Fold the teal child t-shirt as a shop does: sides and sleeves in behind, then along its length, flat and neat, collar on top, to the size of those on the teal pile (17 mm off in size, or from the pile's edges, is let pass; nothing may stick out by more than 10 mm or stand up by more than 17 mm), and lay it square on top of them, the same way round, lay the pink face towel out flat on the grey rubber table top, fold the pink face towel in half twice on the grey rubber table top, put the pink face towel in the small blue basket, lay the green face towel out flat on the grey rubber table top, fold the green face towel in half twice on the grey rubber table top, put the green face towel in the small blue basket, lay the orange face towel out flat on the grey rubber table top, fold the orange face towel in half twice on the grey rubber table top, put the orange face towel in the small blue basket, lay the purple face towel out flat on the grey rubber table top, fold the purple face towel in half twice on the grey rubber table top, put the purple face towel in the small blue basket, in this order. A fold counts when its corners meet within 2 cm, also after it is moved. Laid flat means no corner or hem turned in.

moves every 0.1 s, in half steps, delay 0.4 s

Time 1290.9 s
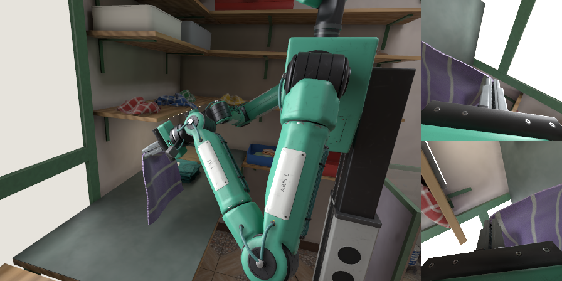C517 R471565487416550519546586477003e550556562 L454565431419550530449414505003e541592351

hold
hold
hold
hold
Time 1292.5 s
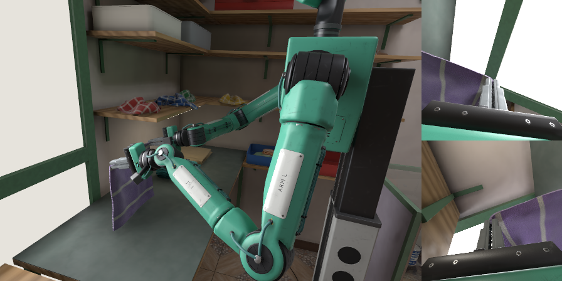C517 R441578492406524525520597484003e547558555 L424578435408524530474403497003e541594357

R549532498497500490500 L548532496497502490500
R546534497497498490500 L546534497497502490500
R545536496496498488500e519508511 L545534496497502490500
R546536494497500487500e517508509 L548534493496502488500
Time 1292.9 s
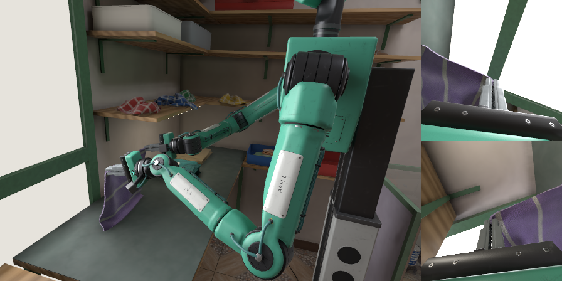C517 R440585493406522526518597484003e547561553 L422585436407522530476403497003e543596361

R551538493497500487500e521512507 L551536491496500488500
R554542491496498488500e523516507 L554542491497500487500
R557546491496498488500e526518508 L558546493497502487500
R559552492497498487500e528520503 L561552490495502486500
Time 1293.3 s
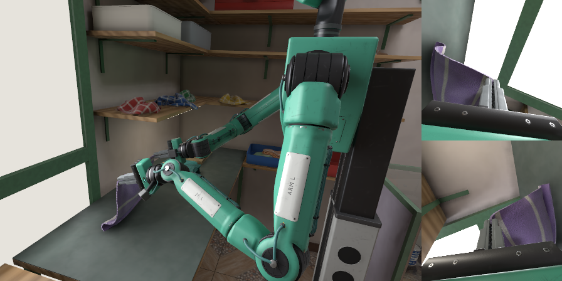C517 R449593492408531524527595482003e552564555 L432593435410530530468405499003e550596358

R561556488497498487500e530520502 L561556488495502486500
R563558484495500486500e529520498 L563558486497502487500
R565562482496500488500e530524497 L566560484497500487500
R566564481497498490500e532526495 L568562483496500488500
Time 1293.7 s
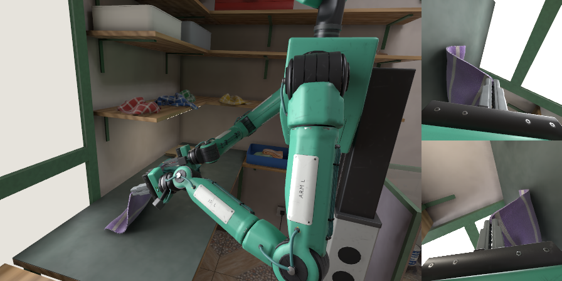C517 R461603490411540522536591480003e557567557 L444603433413540530459409502003e558596353

R568564483497498490500e534526494 L568562480497502490500
R568562480496500488500e532522493 L568562480497502490500
R568558480497500490500 L570558479497502490500
R568552480497498490500 L570552479497500490500
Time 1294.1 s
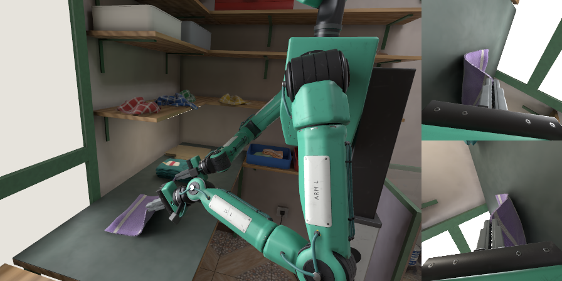C517 R475616487415549520544587478003e564572557 L458616429418549529450414505003e569594349

R568548480497498490500 L568546480497500490500
R565542480497498490500 L566540481497502490500
R561536483497500490500e522512496 L561534483495502491500
R552530485498500491500e518510496 L553530484497500492500
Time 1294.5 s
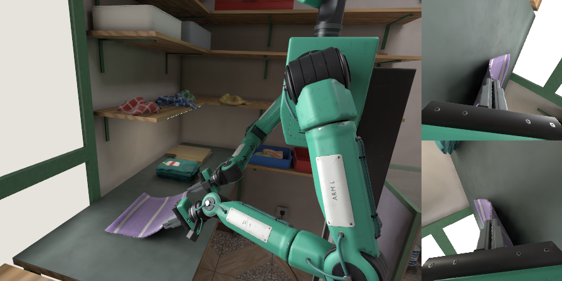C517 R490630482419556518551582476003e571577555 L472630425423556529444418508003e581591345

R537520489e515508496 L540522489498500494500
R527512492499500496500e510506497 L525510493
R515504496e506502501 L513504497
Re501500502
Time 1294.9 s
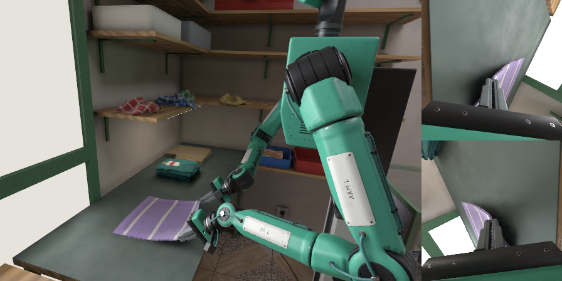C517 R503639478423562516558578474003e578581554 L486638421427562528438422510003e591587342

hold
L502498499
hold
hold
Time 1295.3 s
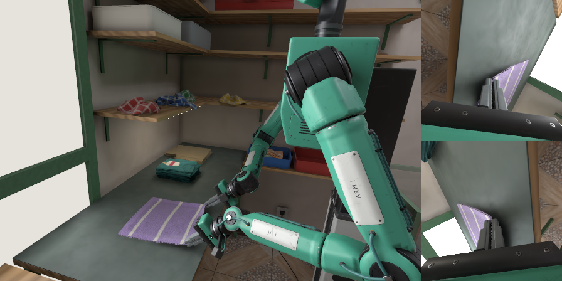C517 R508641477425564516560576474003e581583553 L490641420428563528437423510003e596585341

R500500500
hold
L500500500
hold
L502498499
hold
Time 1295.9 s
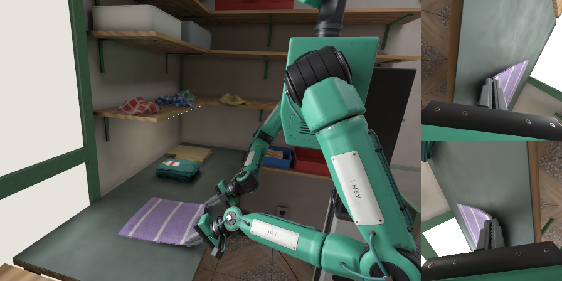C517 R507641477425564516560576474003e581583553 L490641420428563528437423510003e596585341

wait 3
R503498498 L502498499
R506500495 L502500496
R511500494 L502500493
R511500494498500501500 L501500492
R512500493 L501500492
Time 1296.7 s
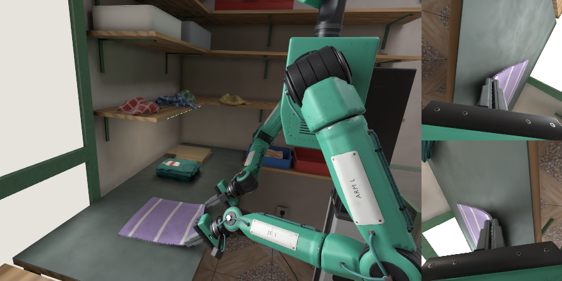C517 R507641477425564516560576474003e580583553 L490641419428563528437423510003e596585341

R511500491 L501500492500500497500
R509500493 L502500493
R506500495
L502498499
